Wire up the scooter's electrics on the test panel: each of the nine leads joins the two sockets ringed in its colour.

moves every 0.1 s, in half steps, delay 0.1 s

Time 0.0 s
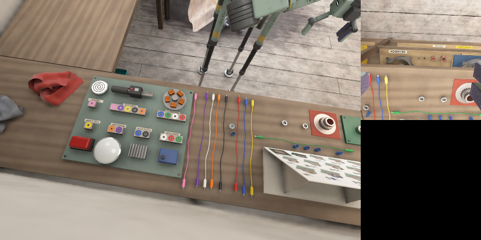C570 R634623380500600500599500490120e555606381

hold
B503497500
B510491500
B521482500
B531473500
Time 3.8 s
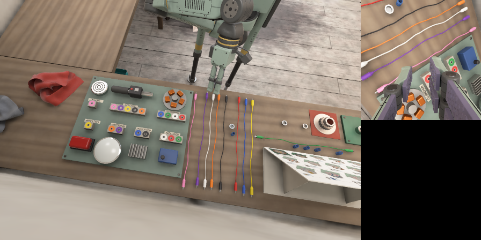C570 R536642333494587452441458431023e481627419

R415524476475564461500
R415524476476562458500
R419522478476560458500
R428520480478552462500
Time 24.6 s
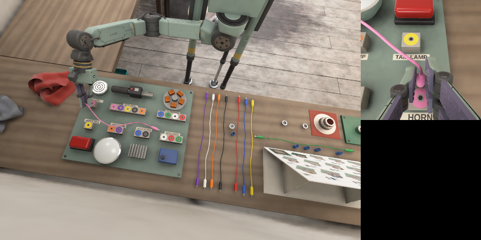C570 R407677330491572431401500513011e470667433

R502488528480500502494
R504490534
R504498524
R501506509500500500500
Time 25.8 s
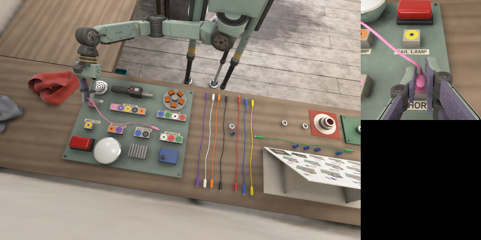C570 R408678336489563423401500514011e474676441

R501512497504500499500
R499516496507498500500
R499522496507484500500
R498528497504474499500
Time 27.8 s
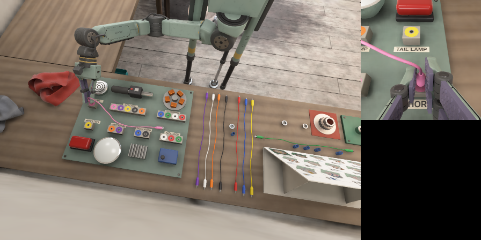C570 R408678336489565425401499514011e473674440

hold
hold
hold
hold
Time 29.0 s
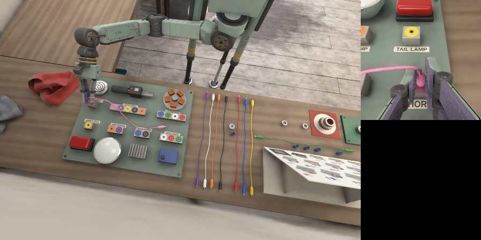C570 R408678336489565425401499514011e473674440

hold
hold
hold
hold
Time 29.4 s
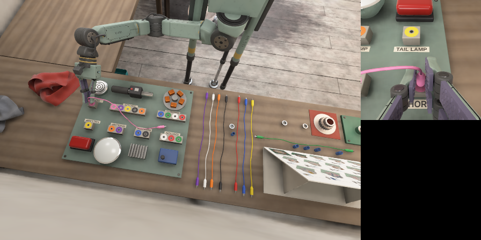C570 R408678336489565425401499514011e473674440

R499502498500500500510
R499500498500500500508
hold
hold
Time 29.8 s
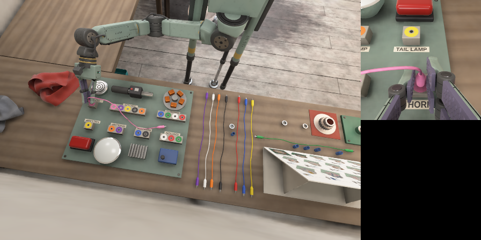C570 R408679336489565425401499514018e473674440

hold
hold
R501496504
R504484519
R505466535
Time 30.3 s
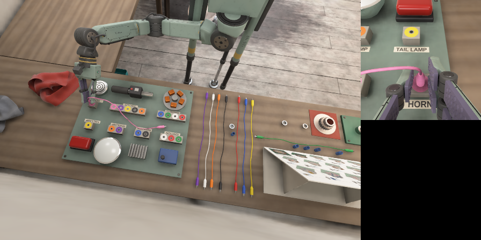C570 R408678336489565425401499514019e473674440

R507446546504502502500
R507430546511504505500
R506410530522512507500
R510400508532518507504
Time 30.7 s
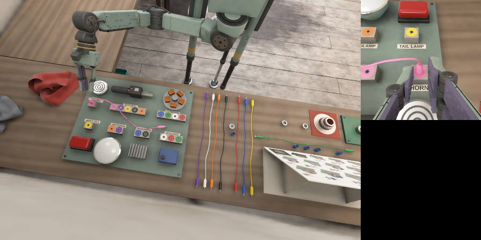C570 R409666345486568428401496516019e474668446

R529398485538526503500
R552414474537532494500
R581446459529538482500
R601476452519542475500
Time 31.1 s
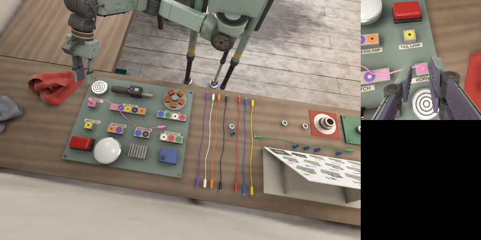C570 R417647342475584452406491534023e472642441

R612494447515542473500
R613498446514544471500
R610500448512544472500
R613500446513544474500
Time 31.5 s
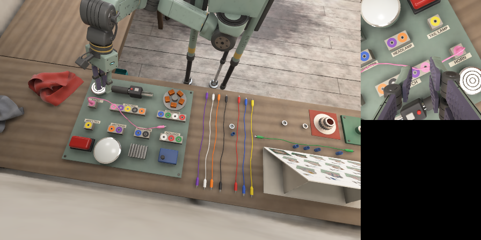C570 R439645331480593468420503560023e472629431

R615498448516546474500
R616498446517548476500
R613500446517548479500e507470408
R610508448517546483500e508482407
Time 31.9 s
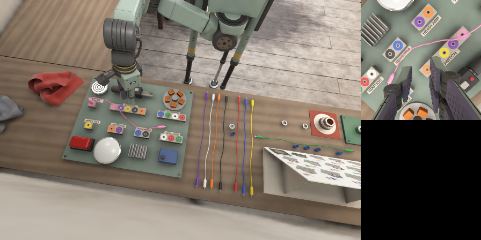C570 R463645320488598485445506584023e473619416

R601530452517546486500e508490417
R584554459514544488500
R552578476509536492500
R525594487504526495500
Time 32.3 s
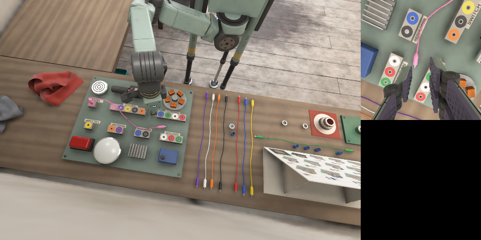C570 R482652311494600498474500597023e474616399

R509596496501518497500
R502586499499514498500
R500566500497510499500
R498546501497506499500
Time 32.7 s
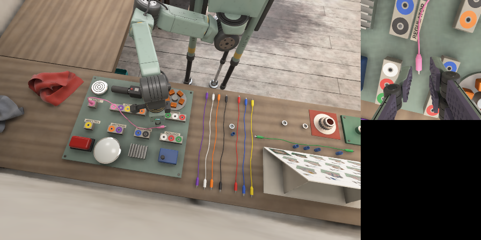C570 R484671310496600500487499599023e472622398

R500524500
R500508500500502500500
hold
hold
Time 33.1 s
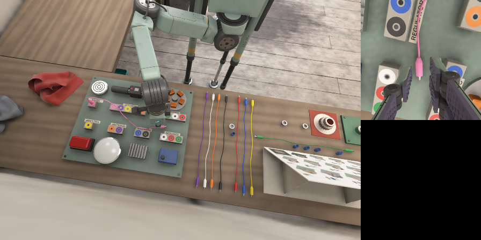C570 R484676310496600500489500599023e471625399

R497518499501496494500
R494534499502494489500
R494544499501494487500
R497542499502496492500
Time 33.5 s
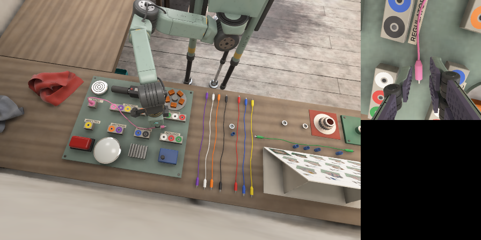C570 R483680310501600500487500599023e470628399

R499536498
R502530499
R500516500
hold
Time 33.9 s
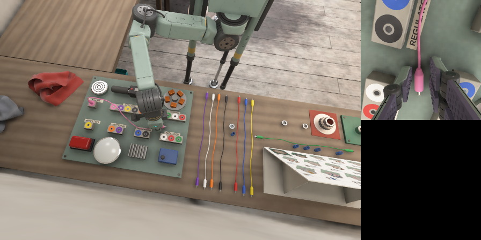C570 R483687310503600501486499599023e469632398

hold
R500500500499500498486
hold
hold
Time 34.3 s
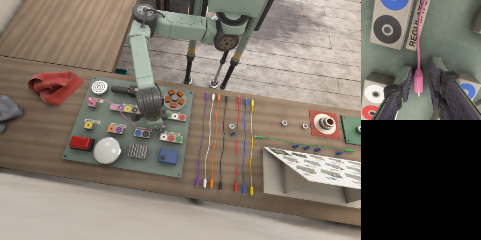C570 R483687310504600501486500599021e469633399

hold
hold
hold
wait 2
R500478500
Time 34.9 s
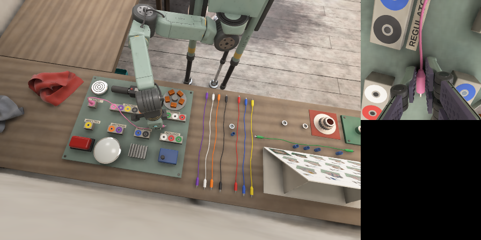C570 R483687310504600500486500599011e469633399

R497452499498498501500
R489426502492492503500
R477410506483484504500
R467396508473474507500e500486553
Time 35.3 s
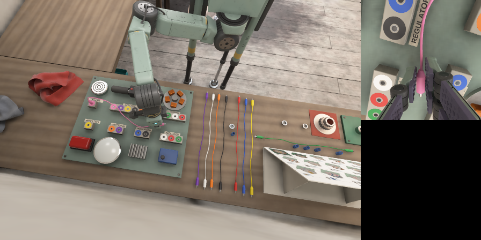C570 R482679310503600498483502599011e469629400

R457390512466466511500
R447398515461460515500
R435406516460456520500
R421432516463454523500
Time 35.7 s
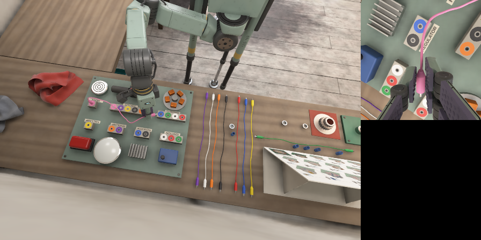C570 R474657312498597476461521589011e470627412

R408450518465452527500
R394474520466452528500
R386492521468452534500
R386512521470454538500
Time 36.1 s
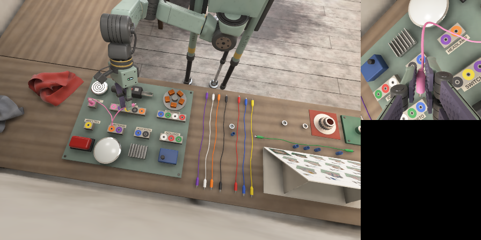C570 R456646316494587451430531564011e469636425

R394526520474456540500
R417552514482460537500
R444574510488466532500
R471590503495474528500
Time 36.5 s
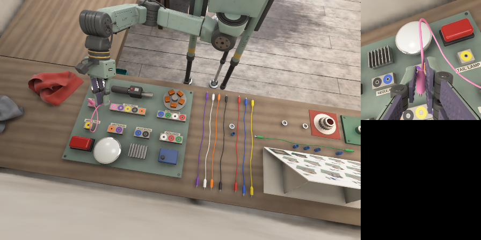C570 R435651320491575434407518533011e468652432

R491590501499480523500
R502586499501484516500
R501580502502486513500
R501564502
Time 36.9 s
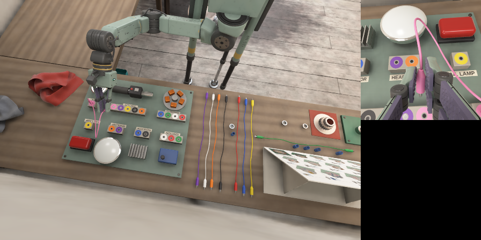C570 R431669321490572431402503517011e470665436

R501546504
R501526504
R500510507
R502496513
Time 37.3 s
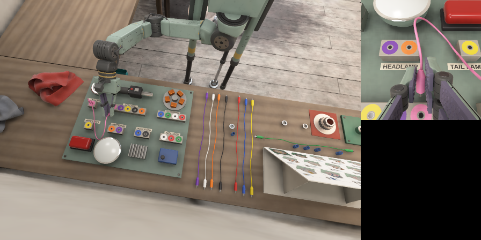C570 R431679321490572431401500514011e472672438

R503492518
R502490520
R502490520
R504492519
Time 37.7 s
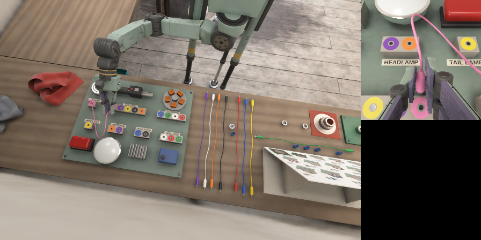C570 R431678324490572431401500514011e473672440

R503496515
hold
hold
hold
